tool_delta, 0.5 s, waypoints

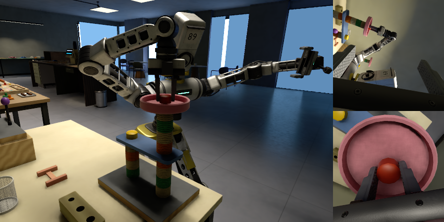R 0 142 642, 0 100 0, 100 0 8, 37. L 586 34 930, -81 -2 -59, 10 -99 -10, 110. Base. Camera 533, 1 28 96, 100 -2 0

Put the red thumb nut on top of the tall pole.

R500500504500500567490 L500500499501501500500 B500500500
